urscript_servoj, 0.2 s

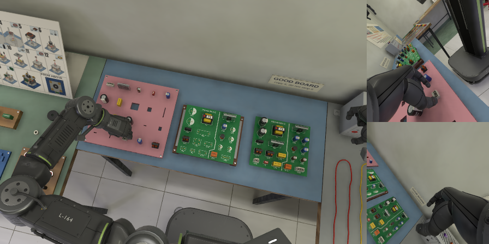R joints 153 59 -121 121 102 -69 44, 439 -199 356, 0 0 -100, 97 26 0, 29, tips 13 10 104, 12 68 105, 6 37 63, -8 34 56, -18 32 50. L joints 96 88 -116 96 128 -70 -96, 374 407 46, 0 0 -100, 1 100 0, 14, tips 13 -20 105, 13 -58 105, 5 -36 62, -9 -34 55, -18 -33 49. Torso joints 669. Base. Camera 152 145 1009, 31 7 -95, 22 -98 0
servoj([2.6617, 1.0317, -2.1105, 2.1133, 1.7886, -1.2065, 0.7677]) # right
rq_move(162) # right
set_thumb([0.013, 0.010, 0.104]) # right
set_index([0.012, 0.068, 0.105]) # right
set_middle([0.006, 0.037, 0.063]) # right
set_ring([-0.008, 0.034, 0.056]) # right
set_little([-0.018, 0.032, 0.050]) # right
servoj([1.6823, 1.5279, -2.0206, 1.6720, 2.2310, -1.2203, -1.6698]) # left
rq_move(210) # left
set_thumb([0.013, -0.020, 0.105]) # left
set_index([0.013, -0.058, 0.105]) # left
set_middle([0.005, -0.036, 0.062]) # left
set_ring([-0.009, -0.034, 0.055]) # left
set_little([-0.018, -0.033, 0.049]) # left
set_torso([0.669])
set_base([0.000, 0.000, 0.0000])

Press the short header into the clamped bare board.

servoj([2.6624, 1.0318, -2.1104, 2.1142, 1.7884, -1.2069, 0.7683]) # right
set_middle([0.006, 0.037, 0.062]) # right
set_ring([-0.008, 0.034, 0.055]) # right
set_little([-0.018, 0.033, 0.050]) # right
servoj([1.6779, 1.5308, -2.0222, 1.6714, 2.2259, -1.2128, -1.6705]) # left
set_little([-0.018, -0.032, 0.050]) # left
set_base([0.000, 0.000, 0.0002])
